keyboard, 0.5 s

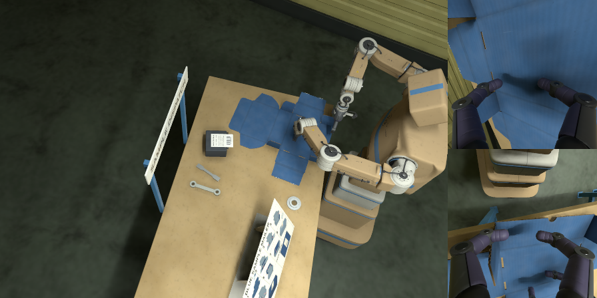R 687 1668 976, 0 97 -25, -41 -23 -88, 40, tips 0 -28 130, 0 28 130. L 504 1700 985, 19 87 45, -35 49 -80, 56, tips 0 32 137, 0 -40 141. Base. Camera 2525, 5 89 45, 100 -6 0

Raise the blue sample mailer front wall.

R> a42 r26 w19 k1 j6 thumb 0 0 1 L> d1 z18 thumb 0 7 1
